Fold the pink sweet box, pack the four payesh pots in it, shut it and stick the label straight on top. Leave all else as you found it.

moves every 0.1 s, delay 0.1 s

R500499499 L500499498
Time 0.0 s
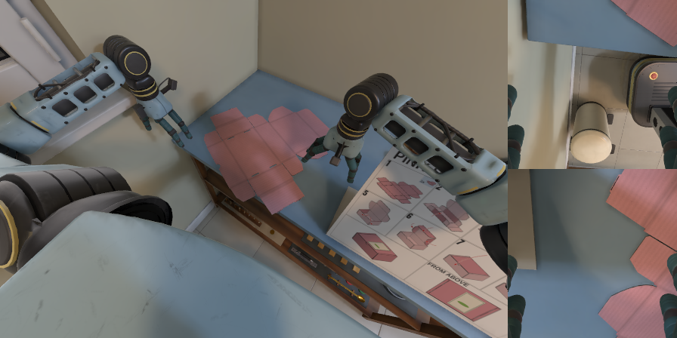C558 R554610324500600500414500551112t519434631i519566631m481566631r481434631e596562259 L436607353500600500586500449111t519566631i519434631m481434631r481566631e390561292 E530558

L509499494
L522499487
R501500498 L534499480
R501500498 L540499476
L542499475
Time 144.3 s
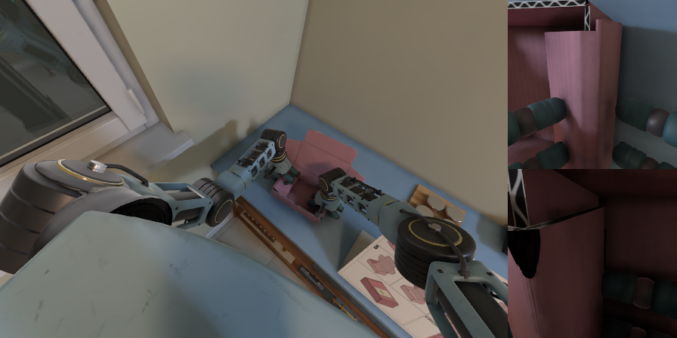C558 R572684316516598490421519558002t519492606i519511603m481511604r481492605e575583263 L532672345526595481423532555029t519522609i519476609m481476609r481522609e475606295 E530558

L500513503516500521500m500501501
L500507503
hold
Li500501500m500501500
hold
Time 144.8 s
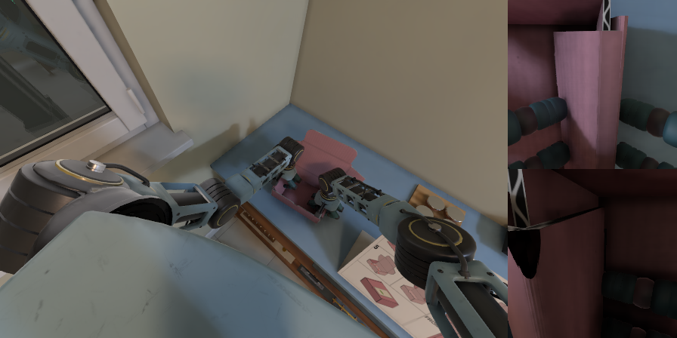C558 R572684316516598490421519558002t519492606i519511603m481511604r481492605e574583263 L532677346500600500419500558029t519522609i519477610m481477610r481522609e479605294 E530558

Lm500502500
L500504501t500495500m500501499r500495500
L500507502
L499509502t500495500r500495500
L499508502t500495500r500495500
L499507502t500495500r500495500
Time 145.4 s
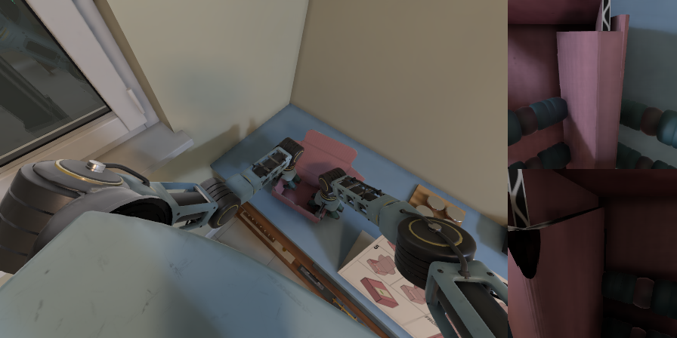C558 R572684316516598490421519558002t519492606i519511603m481511604r481492605e575583263 L531678346500600500419500558024t519517609i519477610m481478609r481518609e479605294 E530558

L499506502t500495500r500495500
L500506502t500501500r500495500
Lt500501500r500497500
Lt500496497i500507496m500507497r500495496
Lt500491494i500514491m500513492r500490491
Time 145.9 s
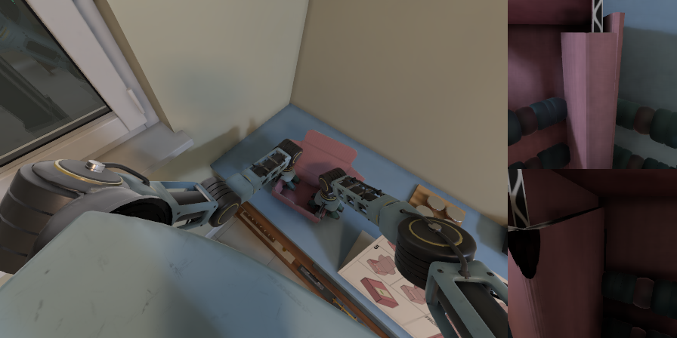C558 R572684316516598490421519558002t519492606i519511603m481511604r481492605e575583263 L531680347500600500419500558021t519514609i519477610m481477609r481512609e480604295 E530558

Lt500489492i500518488m500517489r500485488
L501501501i500515491m500514491
Lt500494497i500509495m500509495r500490493
Lt500494498i500508497m500508497r500490494
hold
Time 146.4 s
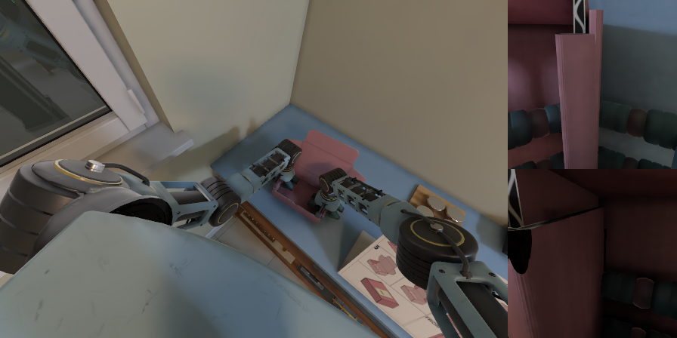C558 R573684316516598490421519558002t519492606i519511603m481511603r481492605e575583263 L531680347500600500419500558004t519507604i519487604m481487604r481507605e480604295 E530558

Li500508496
Lt500494496m500508495r500489492
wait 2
L502502500
L502504500
L502506500
L502507500
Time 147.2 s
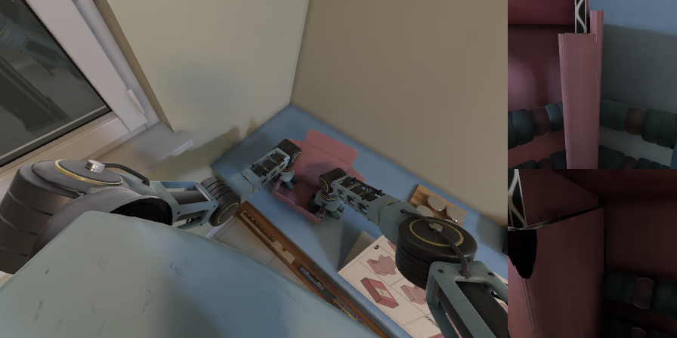C558 R573684316516598490421519558002t519492606i519511603m481511603r481492605e575583263 L530680347500600500419500558003t519507606i519487606m481487606r481507606e480604295 E530558

L502509500
L502511500
hold
Li500509494m500509494
hold
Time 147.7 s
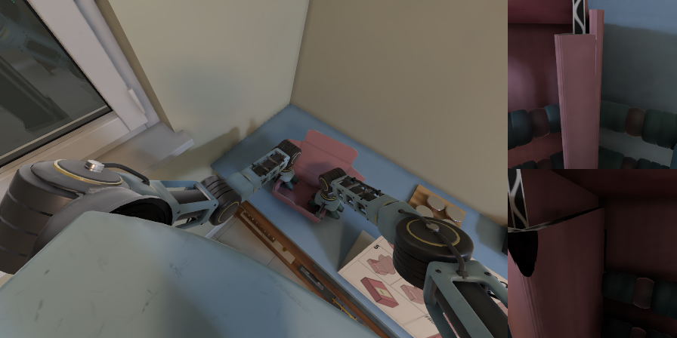C558 R573684317516598490421519558002t519492606i519511603m481511604r481492605e574584263 L531681348501600500419500558003t519506605i519487605m481487605r481506605e480604296 E530558

hold
R501509497t500504497i500495498m500495498r500506496 L502510500500500503500t500497499i500505498m500505498r500495497
R501507497t500499500i500500499m500500501r500500501 L502511500502500504500t500500501i500500501m500500501r500500501
R500504498501500504500t500498500i500502500m500502500r500498500 L501511500504500507500t500502500i500498500m500498500r500502500
R500502500504499507500t500497500i500503500m500503500r500497500 L501511500505500508500t500503501i500497501m500497501r500503501
R500501500m500503501 L501506500504500507500t500502500
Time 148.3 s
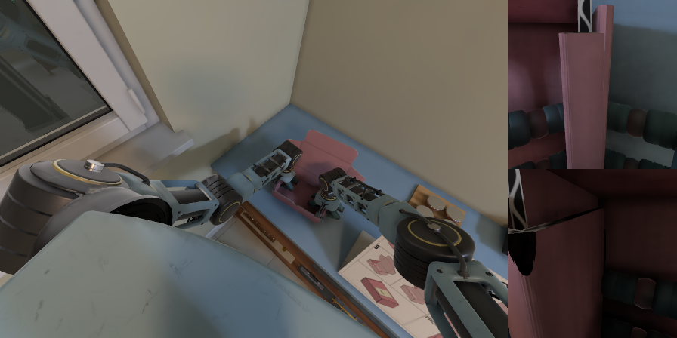C558 R573684316515598489421519558005t519490606i519512603m481511603r481490606e575583263 L531682347498600502419497558005t519508605i519486604m481486604r481508605e481603296 E530558

R500501499503500504500i500502501
R500501498m500502501
R500501498501500502500i500501501
Rr500502499
Rt500502499m500501501
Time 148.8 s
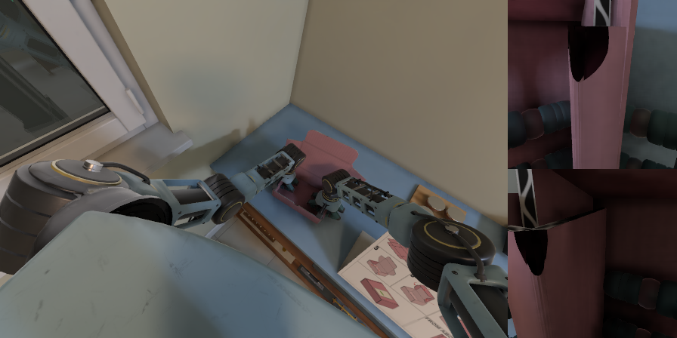C558 R572684316511599492420513558010t519488607i519514603m481514603r481487606e579582261 L530683347493600506419491558010t519510605i519484605m481483605r481510605e481603295 E530558

Rr500502498
Rt500491500i500509504m500510504r500492500 Lt500510502i500492504m500493504r500510502
Rt500488501i500513506m500513506r500490501 L500502497t500511503i500489505m500490505r500511503
R501500498t500488502i500515507m500516507r500488502 L501501497501500502500t500510503i500488506m500488506r500511503
R502498499t500495502i500515508m500515508r500494503 L503499497501500503500t500506502i500487506m500487506
